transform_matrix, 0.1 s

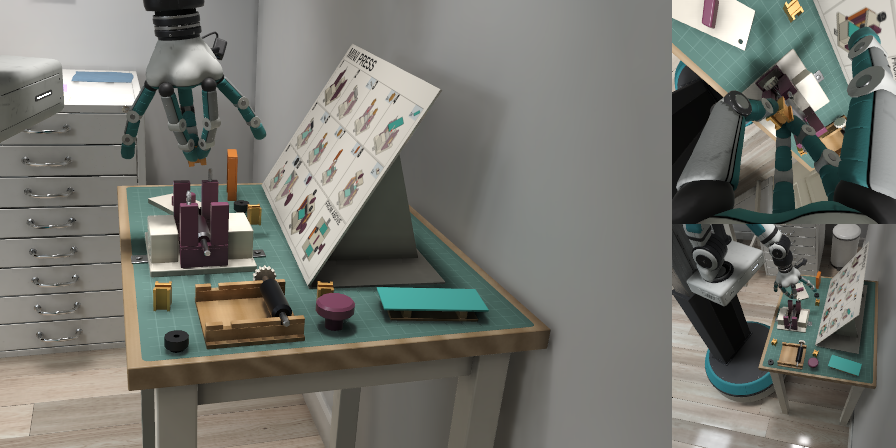R 386 98 147, 13 3 -99, 29 -96 1, 10, tips 0 -24 146, 95 -31 142, 7 5 147, -4 5 149, -89 -29 145. Base. Camera 594 -854 411, -1 94 -35, 100 3 7
matrix: 0.946 0.294 0.135 0.386 0.293 -0.956 0.033 0.098 0.139 0.008 -0.990 0.147; gripper: 0.010; thumb: 0.000 -0.024 0.146; index: 0.095 -0.031 0.142; middle: 0.007 0.005 0.147; ring: -0.004 0.005 0.149; little: -0.089 -0.029 0.145
base: 0.000 0.000 0.000

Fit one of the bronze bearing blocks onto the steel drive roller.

matrix: 0.942 0.307 0.134 0.387 0.304 -0.952 0.044 0.103 0.141 -0.001 -0.990 0.132; gripper: 0.000; thumb: 0.000 -0.010 0.139; index: 0.090 -0.030 0.144; middle: -0.003 -0.005 0.138; ring: 0.006 -0.012 0.138
